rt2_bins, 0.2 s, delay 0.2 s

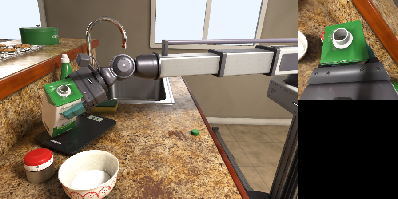R 925 333 1065, 79 46 -41, 61 -50 61, 66. Camera 704 834 1278, -1 -93 -37, -100 0 2

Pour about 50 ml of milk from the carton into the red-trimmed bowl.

0 132 113 129 154 143 125 97
